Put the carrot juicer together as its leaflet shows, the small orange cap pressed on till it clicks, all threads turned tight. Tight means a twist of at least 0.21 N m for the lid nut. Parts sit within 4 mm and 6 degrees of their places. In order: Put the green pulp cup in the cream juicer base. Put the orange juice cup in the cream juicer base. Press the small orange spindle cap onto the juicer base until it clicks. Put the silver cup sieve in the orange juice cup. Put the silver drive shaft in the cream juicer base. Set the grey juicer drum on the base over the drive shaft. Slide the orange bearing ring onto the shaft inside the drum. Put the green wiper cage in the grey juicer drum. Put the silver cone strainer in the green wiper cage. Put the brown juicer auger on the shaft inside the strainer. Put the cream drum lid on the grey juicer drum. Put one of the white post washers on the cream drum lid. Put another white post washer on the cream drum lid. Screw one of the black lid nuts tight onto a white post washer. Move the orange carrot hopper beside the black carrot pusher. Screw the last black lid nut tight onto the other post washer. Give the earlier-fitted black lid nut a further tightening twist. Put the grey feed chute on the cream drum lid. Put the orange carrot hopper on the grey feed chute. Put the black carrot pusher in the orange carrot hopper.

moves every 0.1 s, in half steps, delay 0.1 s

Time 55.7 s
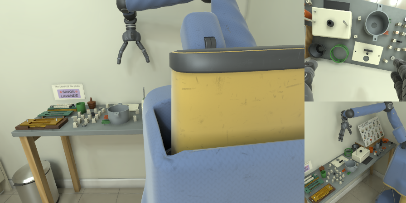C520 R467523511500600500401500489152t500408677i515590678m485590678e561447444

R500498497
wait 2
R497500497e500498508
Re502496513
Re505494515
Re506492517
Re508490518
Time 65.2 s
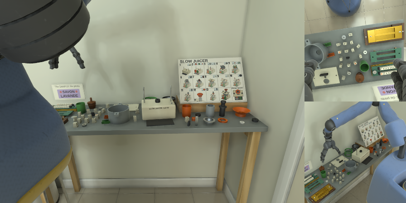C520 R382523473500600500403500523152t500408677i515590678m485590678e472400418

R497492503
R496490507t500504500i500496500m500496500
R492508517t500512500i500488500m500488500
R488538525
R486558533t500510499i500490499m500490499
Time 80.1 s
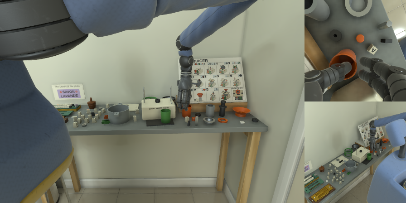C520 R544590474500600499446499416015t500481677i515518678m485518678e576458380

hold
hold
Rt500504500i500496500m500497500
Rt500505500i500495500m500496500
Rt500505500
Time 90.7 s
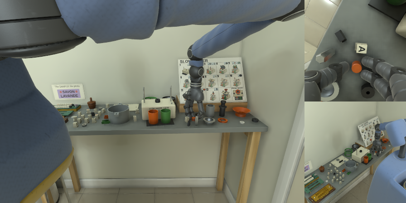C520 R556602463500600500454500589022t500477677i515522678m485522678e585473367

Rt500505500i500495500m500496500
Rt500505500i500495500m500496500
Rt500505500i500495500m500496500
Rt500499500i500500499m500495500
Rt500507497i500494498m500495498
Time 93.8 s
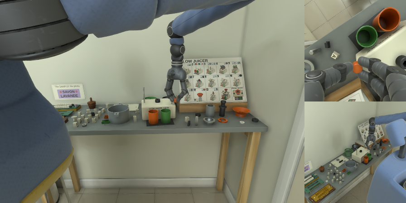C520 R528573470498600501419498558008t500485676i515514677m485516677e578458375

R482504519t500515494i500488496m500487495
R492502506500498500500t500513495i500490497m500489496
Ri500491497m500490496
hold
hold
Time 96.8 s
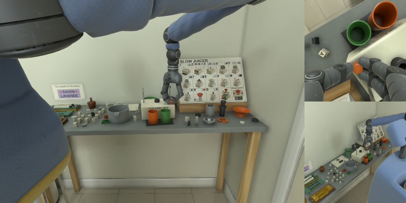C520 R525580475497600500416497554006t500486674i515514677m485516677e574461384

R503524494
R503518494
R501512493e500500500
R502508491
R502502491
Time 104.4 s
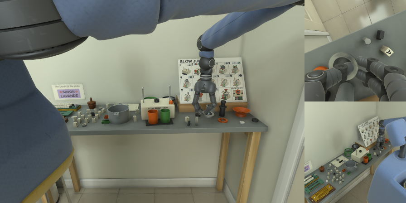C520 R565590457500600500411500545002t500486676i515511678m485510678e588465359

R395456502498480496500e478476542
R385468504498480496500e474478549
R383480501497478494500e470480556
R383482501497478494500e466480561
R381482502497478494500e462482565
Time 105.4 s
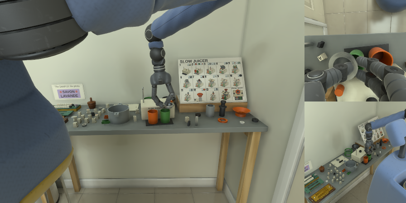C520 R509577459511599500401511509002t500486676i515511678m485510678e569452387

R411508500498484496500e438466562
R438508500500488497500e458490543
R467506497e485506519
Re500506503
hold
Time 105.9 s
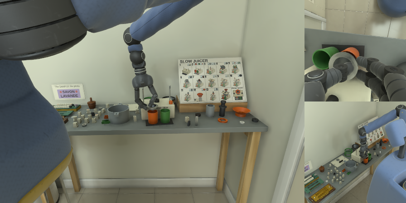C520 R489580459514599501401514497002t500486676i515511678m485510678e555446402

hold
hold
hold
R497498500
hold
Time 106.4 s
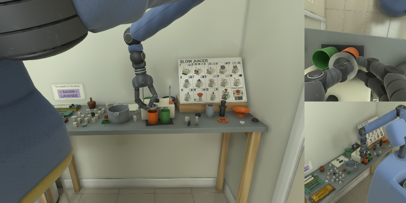C520 R489580459514599501401514497002t500486676i515511678m485510678e555446402

hold
hold
R499506499501500499500
R500518497
R498526496501498499500
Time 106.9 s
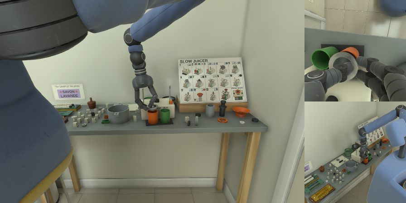C520 R489581459514599501401514497002t500486676i515511678m485510678e555447402

R497526497
R497520497501500499500
R497514500
hold
R497500497
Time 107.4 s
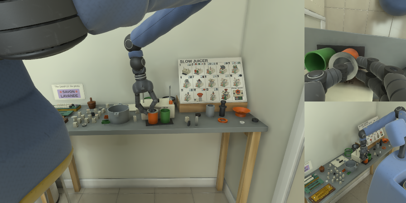C520 R489587459515599502401515497001t500487676i515511678m485510678e555451404

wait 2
Rt500509496i500494498m500494498
Rt500503499i500498499m500498499
Rt500499500i500501500m500501500
Rt500498500i500502500m500502500
Rt500497500i500503500m500503500
Rt500496500i500504500m500504500
Rt500495500i500506500m500506500
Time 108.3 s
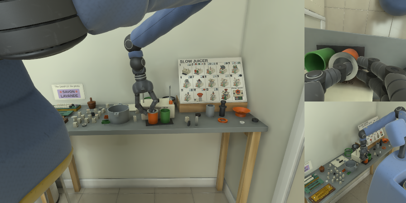C520 R489587459515599502401515497006t500484676i515513678m485513678e555451404

Rt500497500
hold
hold
R497494500
R497478500e503488494
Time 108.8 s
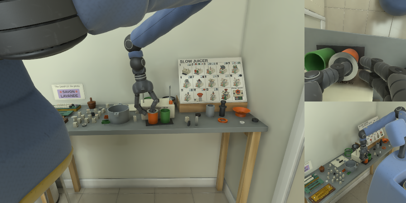C520 R489587459515599502401515497016t500480676i515519678m485518678e555451404

R499458499e504476487
R500432497500498500500e508462477
R508420497500492500500t500498500i500502500m500502500e514456467
R534444493499472501500
R558482488499450504500
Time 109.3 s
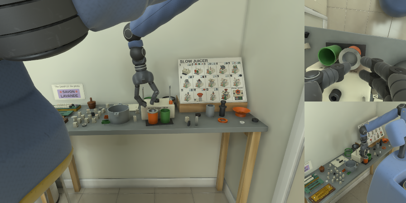C520 R491573459514599503401515492018t500479676i515520678m485519678e556443399

R570506486497440506500
R574510487499440504500e556514430
R570510488497440503500
R569508487499438501500
R569508487497438503500
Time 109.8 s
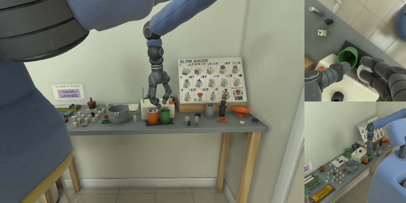C520 R509575456507600506419510442020t500478676i515521678m485520678e570444382

R570508486496440502500e552546434
R572508487496440502500
R573510486497440500500
R570508488497438500500
R569508487496438499500e525528458
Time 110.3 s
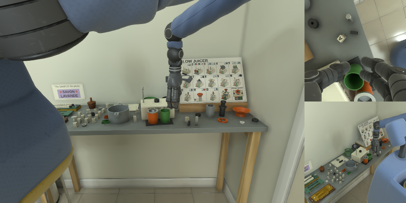C520 R529578453501600506461506408020t500478676i515521678m485520678e582452366

R570508488496438499500e525532458
R572510487496440499500e520524464
R569510487496440499500
R566508487496442499500
R553504489497452497500
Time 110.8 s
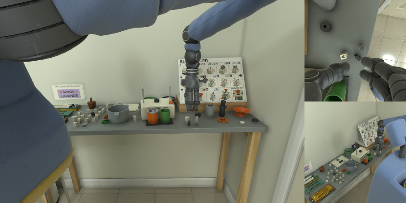C520 R548582450499600502515502401020t500478676i515521678m485520678e587457356

R539502493497466497500
R518500495500482497500
R504498498500494497500
hold
hold
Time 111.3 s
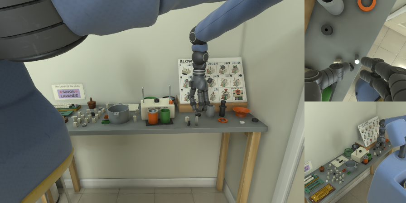C520 R555583449500600500536500407020t500478676i515521678m485520678e588457353

R496516499500500500500
R496536499500498500500
R497552497e501540517
R497554500e503550514
R499544499500500500500
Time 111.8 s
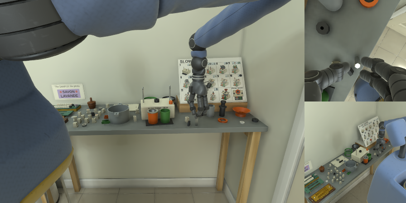C520 R555591449500600499537499407020t500478676i515521678m485520678e588461356

R497530497
R497512497
hold
hold
Rt500504500i500496500m500496500
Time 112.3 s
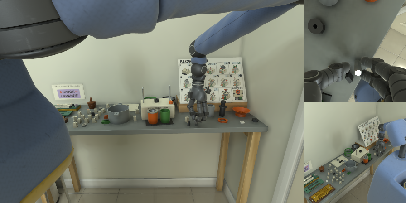C520 R555597449500600499537499407020t500478676i515521678m485520678e589466357

Rt500505500i500495500m500495500
Rm500495500
Rt500505500i500495500m500495500
Rt500505500i500495500m500495500
Ri500495500m500495500
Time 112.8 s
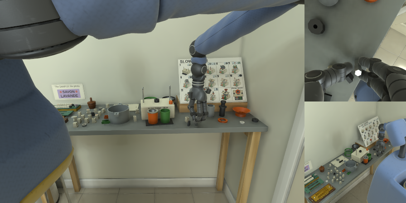C520 R555597449500600499537499407008t500484676i515515678m485514678e589466357

Rt500505500i500495500m500495500
Rt500500501i500495500m500495500
Rt500501499i500499499m500499499
Rt500504497i500497498m500497498
Rt500508496i500496498m500496498
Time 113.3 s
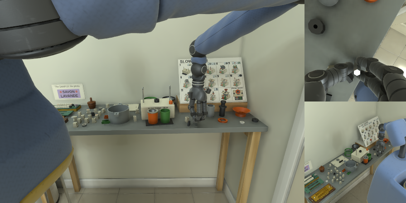C520 R555597449500600499537499407002t500486677i515511678m485510678e589466357

Rt500508497i500495498m500495498
hold
R496488499
R496478499i500495498m500495498
R499466499
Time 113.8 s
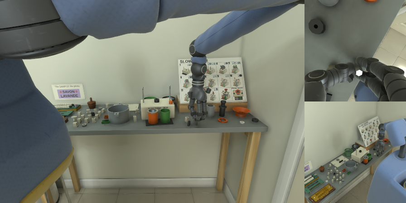C520 R555596449500600499537499407000t500489676i515511678m485510678e589466357

R499462499
R499464499
R497470500
R497482500
hold
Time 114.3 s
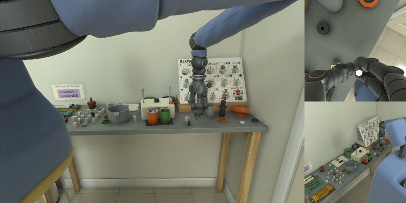C520 R555588449500600500537500407000t500489676i515511678m485510678e589463354

hold
R485486508499506499500
R470472518499512499500
R449456535499520499500e477478549
R438446544497526500500e470472559
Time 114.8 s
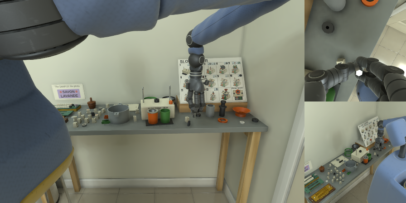C520 R551585452500600499531499405000t500489676i515511678m485510678e588462357

R430436553496530499500e463470570
R429434554496532499500e461472570
R426434554496534499500e458466567
R426436551497532500500e446450570
R426434554497532500500e443446568
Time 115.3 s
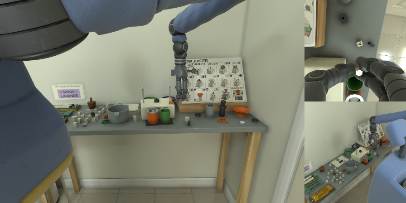C520 R533569465500600495503495400000t500489676i515511678m485510678e578453374

R426438554497532500500e443456565
R423460554497534500500e436460569
R422486559497536500500e435476574
R425518556497534500500e444510576
R431540551497530500500e455536570
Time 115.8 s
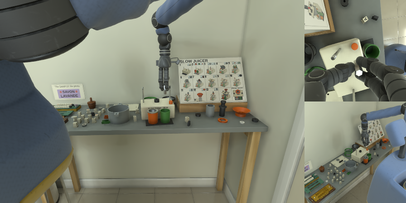C520 R513560480499600492472492404000t500489676i515511678m485510678e562440392

R446542538499524501500e467538554
R461530524499516501500
R479510511501508501500
hold
hold
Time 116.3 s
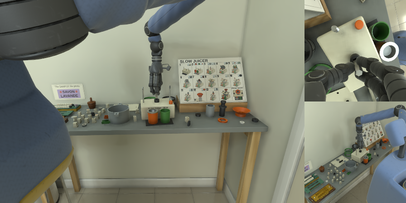C520 R503569488497600491457490410000t500489676i515511678m485510678e553446404

hold
hold
hold
R499498499
hold
hold
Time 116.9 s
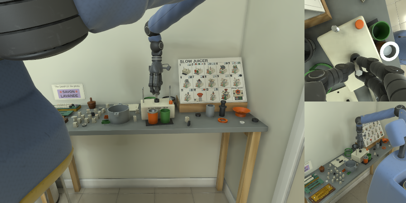C520 R503569488496600492458491410000t500489676i515511678m485510678e553447403

hold
R500504497503502497500
R500514497504504496500
R498520496
R497522497
R497518497
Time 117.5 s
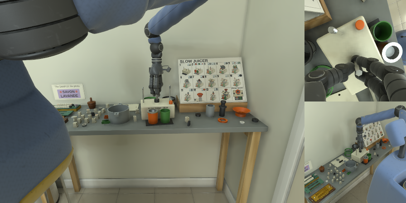C520 R503571488498600493456493410000t500489676i515511678m485510678e554448403

R499512499
R499504499
hold
hold
Rt500503499i500497499m500497499
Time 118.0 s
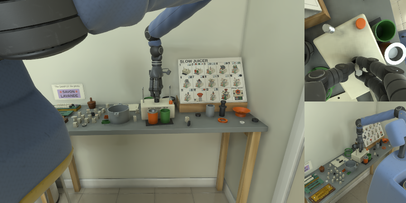C520 R503575488498600493456493410000t500489676i515511678m485510678e554450404

Rt500501500i500499500m500499500
Rt500498500i500502500m500502500
Rt500497500i500503500m500503500
Rt500496500i500504500m500504500
Rt500494500i500506500m500507500
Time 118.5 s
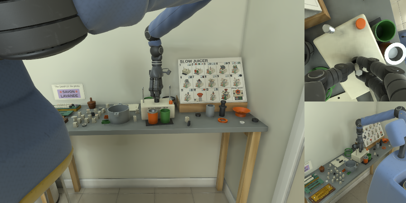C520 R504575488498600493456493410002t500487676i515512678m485512678e554450404

Ri500506500m500507500
Ri500504500
Rt500498500m500502500
hold
R496492499m500499500
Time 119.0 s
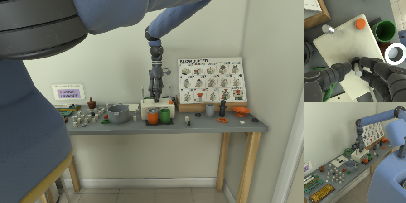C520 R504575488498600493456493410015t500481676i515519678m485519678e554450404

R497480497
R497464497
R499446499
R491436498500504500500t500491500i500509500m500509500
R480428495500512500500t500482500i500517500m500518500e493466493
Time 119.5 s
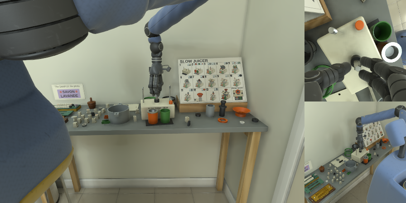C520 R504569488498600493456493410016t500480676i515519678m485518678e555447402

R463432490501522499500t500476500i500522500m500522500e484456496
R446442488501532499500t500473500i500525500m500526500e476448500
R433458484501538499500t500473500i500528500m500528500e479468505
R429470483501544499500t500476500i500530500m500529500e486492509
R427484482500546500500t500473500i500526500m500529500e491508513
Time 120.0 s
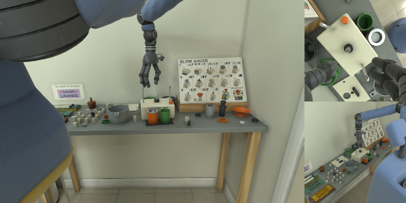C520 R493553485498600496437495422079t500447677i515549678m485549678e551436401

R427490482500546500500t500480500i500520499e485502516
R426494481501544499500t500487500i500513499m500513499e474484517
R424492479501544499500t500493500e471480517
R423492481501546499500t500496500i500504500e475494521
R426494483501546499500e478508524
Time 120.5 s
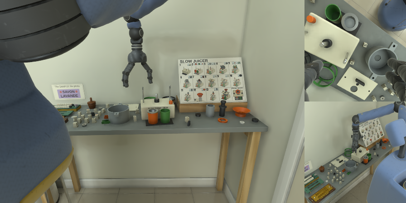C520 R475551481498600498411497454137t500419677i515579678m485579678e545432405

R429508483501544499500t500500499e477518528
R430520482500542500500t500501500e477524531
R437536483500538500500
R444552487500532500500
R453562489501530499500
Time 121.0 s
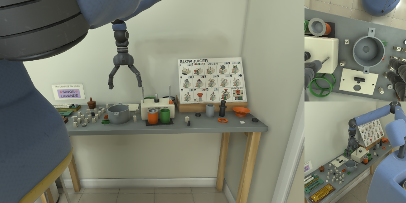C520 R457555476499600499400499492140t500418677i515581678m485580678e538436412

R454564488501528499500
R458562489500524500500e480544531
R466558490500518500500
R477548492501512501500
R488538495
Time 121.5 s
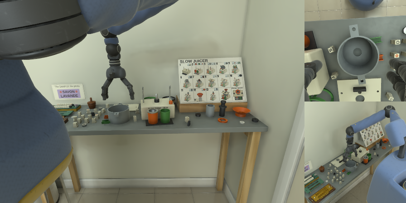C520 R446572474500600499401500515140t500418677i515581678m485580678e531447421

R497522497
hold
hold
hold
hold
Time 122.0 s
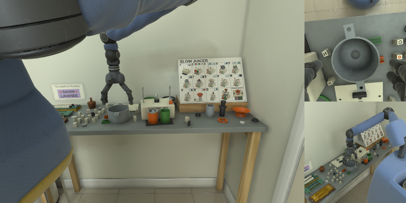C520 R445577474499600500402499517140t500418677i515581678m485580678e532451422

R497516497500500497500
R497536497
R496550499
R497548500e495532512
R499540499e493528510
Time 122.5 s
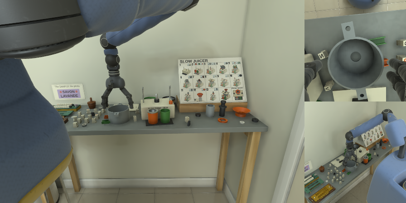C520 R445585474501600500402501517140t500418677i515581678m485580678e530456424

R499526499e497520506
R497512497
R497502497
hold
Rt500504500i500496500m500495500
Rt500505500i500495500m500494500
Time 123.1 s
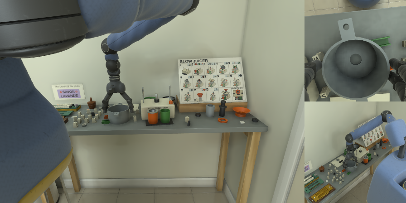C520 R445591474501600500402501517140t500418677i515581678m485580678e530459426

Ri500495500
Rt500503500i500495500m500495500
Ri500495500m500494500
Rt500502500i500495500m500494500
Rt500503500i500495500m500499500
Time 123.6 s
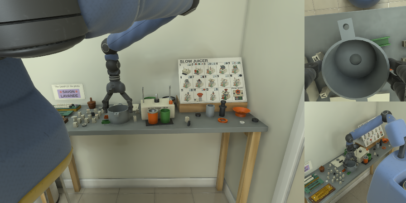C520 R445591474501600500402501517125t500424677i515572678m485571678e530459426

Rt500503500i500495500
Rt500499500i500499500
Rt500507501i500494501m500492501
Rt500516502i500488502m500485502
Rt500524501i500482501m500480501
R499496499t500523502i500483501m500482501
R499488499t500524501i500482501m500481501
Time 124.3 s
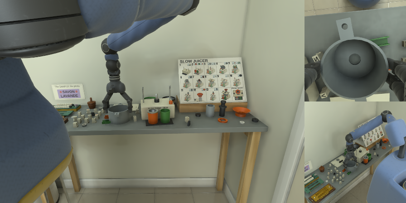C520 R445591474501600500402501517119t500427677i515568678m485568678e530459426

R497478500
R496468499
R497462497
R499462499
R499468499
